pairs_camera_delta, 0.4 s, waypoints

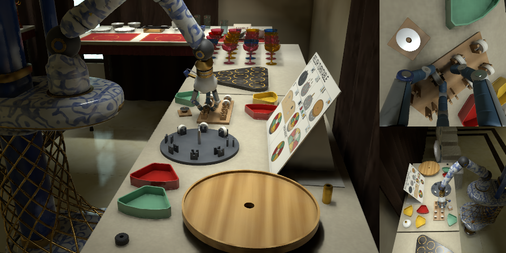R 67 -82 1559, 8 73 68, 93 -30 21, 35, tips 0 -26 147, 22 13 147, -22 13 148. Base. Camera 574, -2 -92 -39

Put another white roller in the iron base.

position x=+0 y=+0 z=+0 rotation rx=+0.0 ry=+0.1 rz=-0.1 grip=-22 thumb thumb_x=+0 thumb_y=+9 thumb_z=-3 index index_x=-8 index_y=-5 index_z=-3 middle middle_x=+10 middle_y=-7 middle_z=-5 | base forward=+0 left=+0 turn_left=+0.0
